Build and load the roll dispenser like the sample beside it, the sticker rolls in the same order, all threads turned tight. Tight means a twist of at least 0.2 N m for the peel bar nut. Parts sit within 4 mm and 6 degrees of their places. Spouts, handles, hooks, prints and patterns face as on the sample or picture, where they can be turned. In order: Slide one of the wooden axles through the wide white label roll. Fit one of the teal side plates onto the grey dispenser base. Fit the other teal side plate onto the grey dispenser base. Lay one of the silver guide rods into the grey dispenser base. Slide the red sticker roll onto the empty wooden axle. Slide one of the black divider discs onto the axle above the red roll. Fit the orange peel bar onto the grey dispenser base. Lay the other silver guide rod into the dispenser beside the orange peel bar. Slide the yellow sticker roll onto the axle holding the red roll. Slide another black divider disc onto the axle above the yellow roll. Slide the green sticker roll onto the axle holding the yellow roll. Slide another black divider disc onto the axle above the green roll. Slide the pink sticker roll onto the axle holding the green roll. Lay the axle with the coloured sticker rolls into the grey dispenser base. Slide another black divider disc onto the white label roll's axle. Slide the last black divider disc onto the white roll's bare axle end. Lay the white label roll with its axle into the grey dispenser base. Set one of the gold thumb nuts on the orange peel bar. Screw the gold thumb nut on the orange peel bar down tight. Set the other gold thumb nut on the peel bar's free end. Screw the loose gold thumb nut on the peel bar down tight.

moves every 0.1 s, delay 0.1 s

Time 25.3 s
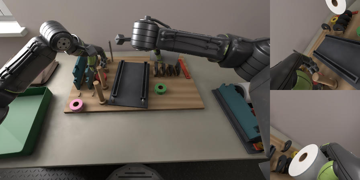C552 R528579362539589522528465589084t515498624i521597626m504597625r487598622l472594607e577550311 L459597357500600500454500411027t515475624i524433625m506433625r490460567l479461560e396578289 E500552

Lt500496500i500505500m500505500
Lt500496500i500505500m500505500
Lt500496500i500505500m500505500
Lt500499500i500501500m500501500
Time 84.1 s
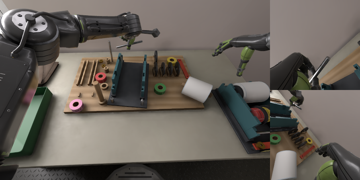C552 R587581347496600506457493590096t515488623i521606624m504606626r488607622l472605602e631547254 L491600400474595520499520402000t518465606i519446608m506455563r490457556l478458551e452542313 E500552

Re500501501 L511531502499503512500e533539497
L506519501500502508500e525525496
L502508499500501503500
hold
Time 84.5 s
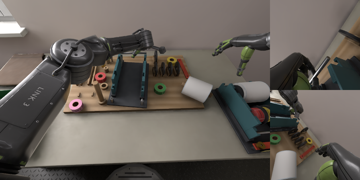C552 R587581346496600506457493590096t515488623i521606624m504606626r488607622l472605602e631547254 L495611401460590519492517402000t518465606i519446608m506455563r490457556l478458551e462553311 E500552

L498498499
hold
hold
L498500499500500499500
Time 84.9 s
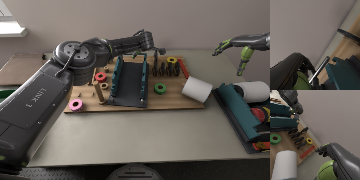C552 R587581346496600506457493590096t515488623i521606624m504606626r488607622l472605602e631547254 L495611401460590519492517402000t518465606i519446608m506455563r490457556l478458551e462553312 E500552

L498502499
L498504499e500511499
L499505499
L498506499
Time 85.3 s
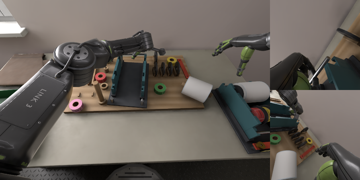C552 R587581347496600506457493590096t515488623i521606624m504606626r488607622l472605602e631547254 L495613401461590519492517402000t518465606i519446608m506455563r490457556l478458551e461556312 E500552

L499503499
L497501498e499505500
L496499498e496506500
L495498499e495505499
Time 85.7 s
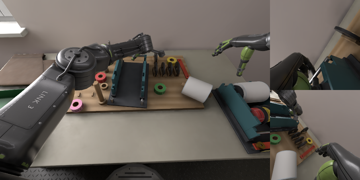C552 R587581346496600506457493590096t515488623i521606624m504606626r488607622l472605602e631547254 L494615401461590519492517402000t518465606i519446608m506455563r490457556l478458551e460558312 E500552

L496499499500500502500e503505499
L499502499501500505500e512509497
L501504498501500506500t500495498i502508495
L500505498
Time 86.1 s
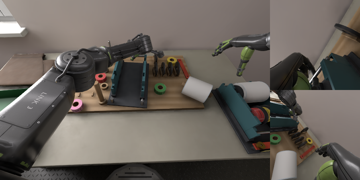C552 R587581346496600506457493590096t515488623i521606624m504606626r488607622l472605602e631547254 L494616401457588519491517402000t518465606i519446608m506455563r490457556l478458551e463561311 E500552

L500505499e507509496
L500505499e505510496
L499503498
hold
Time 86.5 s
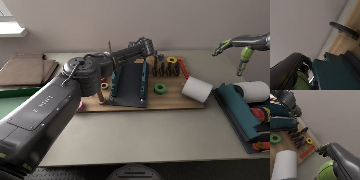C552 R587581346496600506457493590096t515488623i521606624m504606626r488607622l472605602e631547254 L494618401455587519491517402000t518465606i520446608m506455563r490457556l478458551e464564310 E500552

L499499499
hold
hold
Lt500497499i500504497
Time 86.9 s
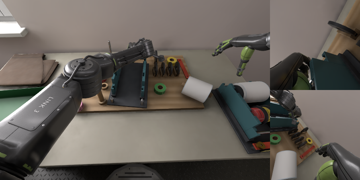C552 R587581347496600506457493590096t515488623i521606624m504606626r488607622l472605602e631547254 L494619401455587519491517402000t518465606i520446608m506455563r490457556l478458551e464564310 E500552

Lt500500501i500501500
Lt500502500i500498500
Lt500505501i500496500
Lt499508500i499489499m500501503r500501502l500501501
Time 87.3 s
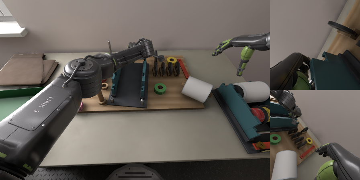C552 R587581347496600506457493590096t515488623i521606624m504606626r488607622l472605602e631547254 L494619401455587519491517402002t518467606i520444609m506455563r490457556l478458551e464564310 E500552

Lt499508501i498490499m500500506r500504503l500502505
Lt500502499i498494499m500500506r500501505l500501504
Lm500500506r500501504l501502504
Lt500497499i499500500m500501505r500500506l501501504
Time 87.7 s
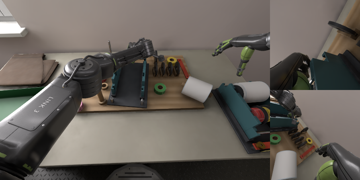C552 R587581347496600506457493590096t515488623i521606624m504606626r488607622l472605602e631547254 L494619401455587519491517402014t517474607i518434607m506456569r490459560l478460555e464564310 E500552

Lm500501504r500501505l501501504
L499495498m500500503r500500504
L499490498
L499482499l500500501
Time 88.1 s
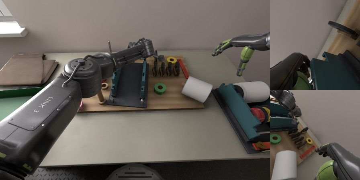C552 R587581347496600506457493590096t515488623i521606624m504606626r488607622l472605602e631547254 L494617401455587519491517402011t517471606i517434607m506457574r490460565l479461559e463563310 E500552

L499475499
L499474498
L498479498
L499487499
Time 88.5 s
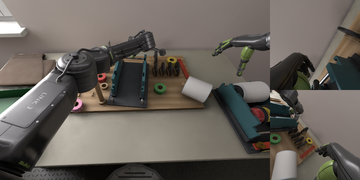C552 R587581347496600506457493590096t515488623i521606624m504606626r488607622l472605602e631547254 L494608401455587520491517402011t517471606i517434607m506456574r490460566l479461560e461558312 E500552

L499494499
hold
hold
hold
hold
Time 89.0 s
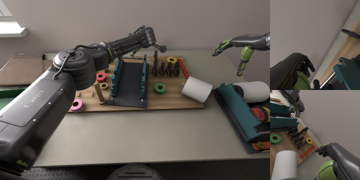C552 R587581347496600506457493590096t515488623i521606624m504606626r488607622l472605602e631547254 L494606401455587519491517402011t517471606i517434607m506456574r490460566l479461560e461558312 E500552

L498498499
hold
hold
L499499498
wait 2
Lt500501502i500499503m500500501
Lt501506509i499491511m500500509
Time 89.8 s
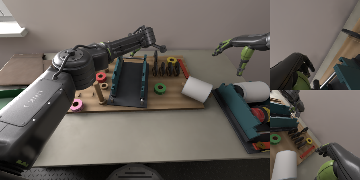C552 R587581347496600506457493590096t515488623i521606624m504606626r488607622l472605602e631547254 L494606401455587519491517402011t517472606i517434608m506456574r490460566l479461560e460558312 E500552

Lt501519517i501477517m499487533
Lt499531516i505467513m499458547
Lt498531508i504474505m500445539
Lt498522500i505485499m501455517
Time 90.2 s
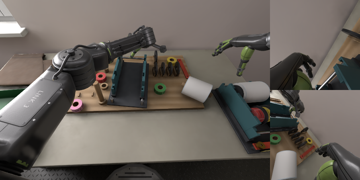C552 R587581347496600506457493590096t515488623i521606624m504606626r488607622l472605602e631547254 L494606401455587519491517402076t517501625i520400625m505421623r490460566l479461560e460558312 E500552

Lt498511498i503494499m501474502
Lm501488500
Lm501494500
hold
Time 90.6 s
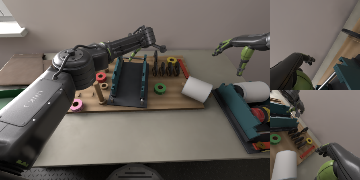C552 R587581347496600506457493590096t515488623i521606624m504606626r488607622l472605602e631547254 L494606401455587519491517402096t515512623i523394624m506395626r490460566l479461560e460558312 E500552

L494496496499500498500t500488501i500512501m500511499
L487491492497499493500
L478485488496498488500t500487501i500512500m500512500
L473481485494497485500t500495500i500504500
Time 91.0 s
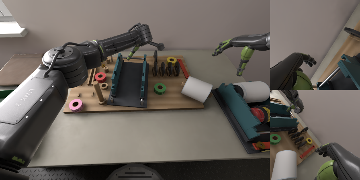C552 R587581346495600506457493590096t515488623i521606624m504606626r488607622l472605602e631547254 L489603398463592516494515401079t515500624i523407625m506405625r490460566l479461560e449556313 E500552

L471481483493497484500t500497500i500501500m500502500
L471482482493497484500t500492500i500503500m500504500r500500499l500499499e451493495
L471486482494497483500t500497500i500502500m500501500r499500500l500499500e453495493
L470491481495497483500t500501500m500501500r500500501e453504489
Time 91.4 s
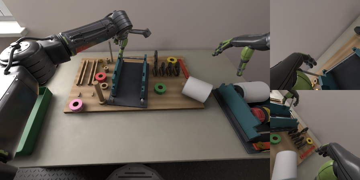C552 R587581347496600506457493590096t515488623i521606624m504606626r488607622l472605602e632547254 L478596391486599506501506400068t515493624i523410625m506410625r490460565l478461559e427553312 E500552

L469500481495498482500r500500501e453512485
L468508481496499482500e453515481
L468516480498499482500l501501500e453518476
L469523479499500482500
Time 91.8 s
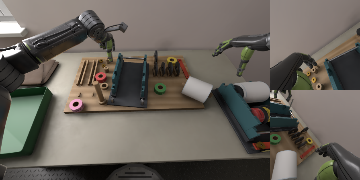C552 R587581347496600506457493590096t515488623i521606624m504606626r488607622l472605602e632547254 L468598384509600502504501400072t515497624i523410625m507410625r490460566l478460560e411557306 E500552

L468529479499500482500
L468532480500500482500
L472529482500500485500
L479522486500500488500
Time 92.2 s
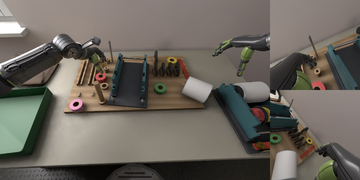C552 R588581347496600506457493590096t515488623i521606624m504606626r488607622l472605602e632547254 L456611375535594502504500400072t515497624i523410625m507410625r490460566l479461560e393567292 E500552

L487513491501500492500
hold
hold
hold
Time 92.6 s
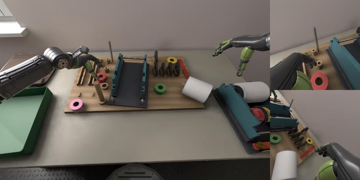C552 R588581347496600506457493590096t515488623i521606624m504606626r488607622l472605602e632547254 L451616372544590502504501400072t515497624i523410625m507410625r490460566l479461560e387571284 E500552

hold
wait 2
L500500499
hold
hold
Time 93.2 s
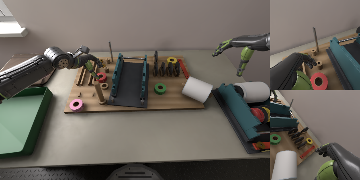C552 R588581347496600506457493590096t515488623i521606624m504606626r488607622l472605602e632547254 L452616372543590502504500400072t515497624i523410625m507410625r490460566l479461560e387572284 E500552

hold
L500506500499500500500
L500513500
L500517499
L500518499
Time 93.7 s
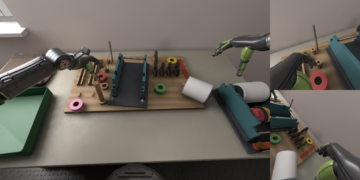C552 R588581347496600506457493590096t515488623i521606624m504606626r488607622l472605602e632547254 L452619372543590501504499400072t515497624i523410625m507410625r490460566l479461560e388573284 E500552

L500515499
L500511499
L499505499
hold
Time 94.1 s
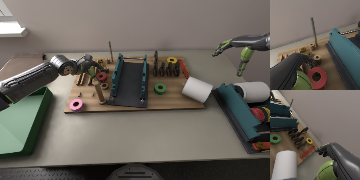C552 R588581347496600506457493590096t515488623i521606624m504606626r488607622l472605602e632547254 L452627372543590501504499400072t515497624i523410625m507410625r490460566l479461560e389576284 E500552

hold
hold
Lt500495500i500505500m500505500
hold
Lt500495500i500505500m500505500
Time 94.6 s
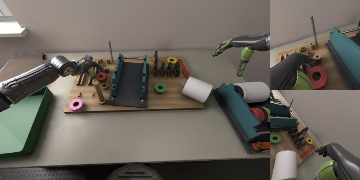C552 R588581347496600506457493590096t515488623i521606624m504606626r488607622l472605602e632547254 L452627372543590501504499400067t515495624i523413625m506412625r490460566l479461560e389576284 E500552

Lt500495500i500505500m500505500
Lt500496500i500505500m500505500
Lt500496500i500505500m500505500
Lt500496500i500505500m500505500
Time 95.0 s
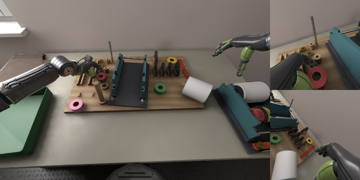C552 R588581347496600506457493590096t515488623i521606624m504606626r488607622l472605602e632547254 L452627372543590501504500400055t515489624i523419625m506419625r490460566l479461560e389576284 E500552

Lt500501500i500505500m500505500
Lt500496500i500501500m500501500
Lt501487499i500504500m500504499r500500498l500499498
Lt501478497i500506499m500506498r500500497l500500497
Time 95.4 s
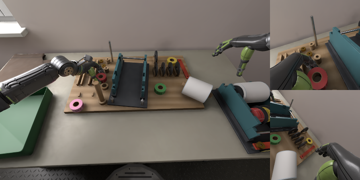C552 R588581347496600506457493590096t515488623i521606624m504606626r488607622l472605602e632547254 L452627372543590501504499400052t515488624i523421626m506420625r490460566l479461559e389576284 E500552

Lt501479497i499509499m500509498
Lt501479496i499512498m500512497r500500497l501500497
Lt502479497r500500497
Ll501499498
Lr500500497l500500498
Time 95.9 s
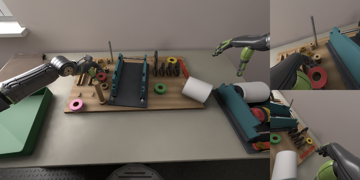C552 R588581347496600506457493590096t515488623i521606624m504606626r488607622l472605602e632547254 L452627372543590501504500400050t515487624i524421625m507421625r490460561l479461555e389576284 E500552

hold
Lm499511498r500499497l500500498
L500495500
L500487500
L500478497r499499498l500499499e496489501
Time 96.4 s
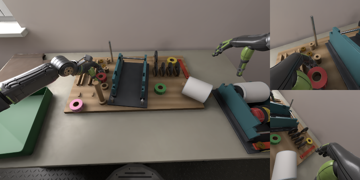C552 R588581347496600506457493590096t515488623i521606624m504606626r488607622l472605602e632547254 L452626372543590501504499400050t515487624i524422625m506421625r490459558l479460553e389576284 E500552

L500471493e493486499
L502466486e491487495
L503460479e489483493
L504456474r500498499l500499499e487482490
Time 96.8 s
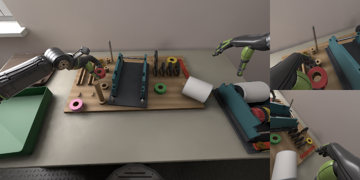C552 R588581347496600506457493590096t515488623i521606624m504606626r488607622l472605602e632547254 L453613368543590502504500400050t515487624i524422625m506421625r490458556l478459552e384568282 E500552

L505457471
L506459469
L507463465
L507472460
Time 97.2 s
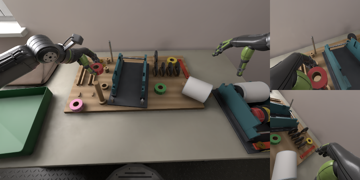C552 R588581347496600506457493590096t515488623i521606624m504606626r488607622l472605602e632547254 L455595356543590502505500400050t515487624i524422625m506421625r490457556l478458551e379562277 E500552

L508484456
L507492459
L505497468
L503499481
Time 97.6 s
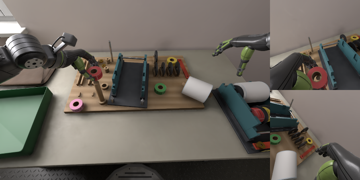C552 R588581347496600506457493590096t515488623i521606624m504606626r488607622l472605602e632547255 L459588339543590502505500400050t515487624i524422625m506421625r490457556l478458551e375560271 E500552

L502500492
hold
hold
hold
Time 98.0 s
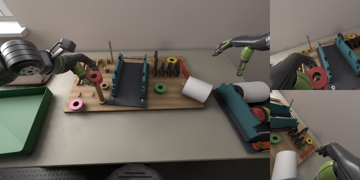C552 R588581347496600506457493590096t515488623i521606624m504606626r488607622l472605602e632547255 L460589336543590502504500400050t515487624i524422625m506421625r490457556l478458551e375560270 E500552

L499499499500500501500
L499500498499500502500
L500503498
L500506499500500501500
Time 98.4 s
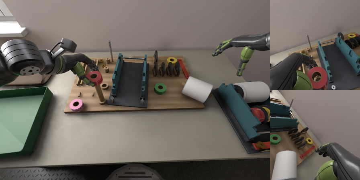C552 R588581347496600506457493590096t515488623i521606624m504606626r488607622l472605602e632547255 L459589336542591501504499400050t515487624i524422625m506421625r490457556l478458551e375560271 E500552

L499508499
L499510499
L499516499e500502498
L500522499
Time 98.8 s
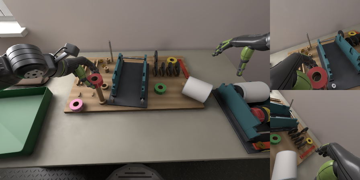C552 R588581347496600506457493590096t515488623i521606624m504606626r488607622l472605602e632547255 L459593336541591501504499400050t515487624i524422625m506421625r490457556l478458551e375561271 E500552

L499527499
L499531499
L499532499
L500532499
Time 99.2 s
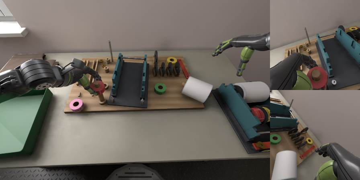C552 R588581347496600506457493590096t515488623i521606624m504606626r488607622l472605602e632547255 L459605336541591501504499400050t515487624i524422625m506421625r490457556l478458551e375564269 E500552

L500531499
L500528499
L500522499
L499514499
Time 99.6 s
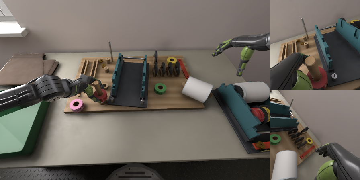C552 R588581347496600506457493590096t515488623i521606624m504606626r488607622l472605602e632547255 L459618336541591501504499400050t515487624i524422625m506421625r490457556l478458551e376570268 E500552

L499506499
hold
L500499499
hold
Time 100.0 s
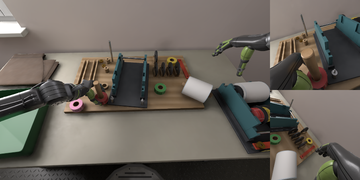C552 R588581347496600506457493590096t515488623i521606624m504606626r488607622l472605602e632547255 L459623336541591501504499400050t515487624i524422625m506421625r490457556l478458551e376572268 E500552

hold
Ri499500500m500493500r500498500
Ri497500500m500470495r500479501l500492504
Ri496500500m501446475r501447486l503463506
Ri496499500m502449459r502438456l507439486
Ri497500500m501470457r502459447l506445458
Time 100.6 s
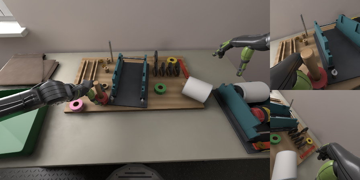C552 R588581347496600506457493590080t515488623i518606624m505562611r488567616l473580609e632547255 L459623335541591501504499400050t515487624i524422625m506421625r490457556l478458551e377572268 E500552

Rr502487460l505474453
Rr501499487l501496472
Rm500499496r500500498l500501493
R499499500t500508501i500495501r500500498l500500497 Lt501484498i499509499m501508498
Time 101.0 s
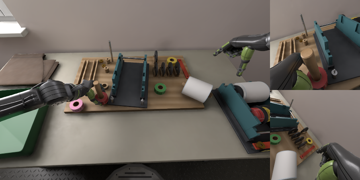C552 R588581347496600506457493590072t515488623i515606624m506544576r490540569l479539562e632547255 L459623335541591501504499400050t515487624i524422625m506421625r490457556l478458551e377572268 E500552

R495503506499501501500 Lt500494500i500503500m500503500
R489509513498504503500t500504501i500494502 Lt500501500i500499500m500499500
R482517523498507506500t500507501i500491502m500500499r500500498l500501499 Lt500503500i500497500m499497500
R477522531497509507500t500501500i500497500m501500500r499500500 L499498499t500504500i500495500m500495500
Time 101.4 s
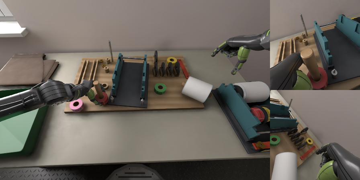C552 R584584351492600504460493592062t515495624i515600625m506543574r490540566l479539559e630547261 L459623336541591501504499400053t515489625i524421625m506420626r490457556l478458551e376572268 E500552

R474526535496510508500e485498536 L496491499t500508500i500491500m500491500r500502504l500501504
R472526536496511509500r500500501l500500501e482500538 L491482500500501500500t500505500i500493500m500493500r500501503l500501503
R472525536496512509500 L484472501501503501500m500496500r500502507l501502506e491478492
R473526536496511508500m499500500 L478465502503507502500r500501504l500500503e490476487
